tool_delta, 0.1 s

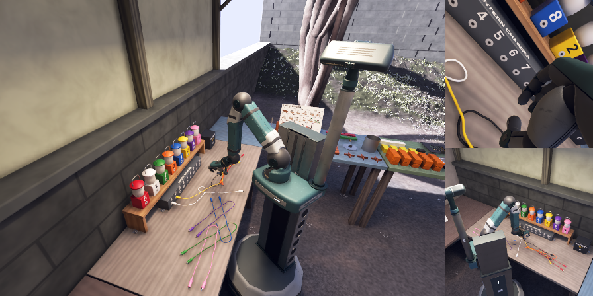R -32 885 1164, -2 97 26, -89 -13 44, 11, tips 17 29 106, 18 65 108, 7 44 74. Base. Camera 1752, 1 51 86, 100 -2 0

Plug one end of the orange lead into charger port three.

R473480519496474478501t500500500i500500500m500500500 B500500500
